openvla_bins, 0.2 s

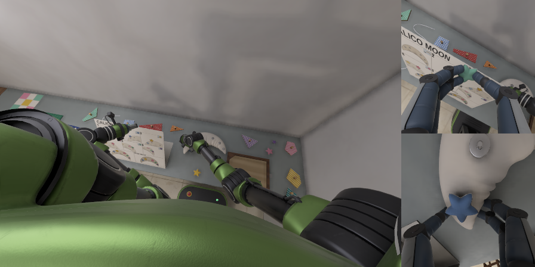R -88 99 1023, 0 44 90, 84 49 -24, 45, tips 0 -38 145, 12 29 146, -12 20 146. L -363 -32 741, -4 -17 98, 97 -25 0, 14, tips 0 16 145, 12 -15 146, -12 -15 146. Base. Head 11 64. Camera 985, 0 -44 -90

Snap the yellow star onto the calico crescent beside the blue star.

122 124 130 128 138 146 62 128 128 128 128 128 128 128 128 128 128 128 128 128 128 128 0 128 128 128 128 128 128 128 128 128 128 128 128 128 128
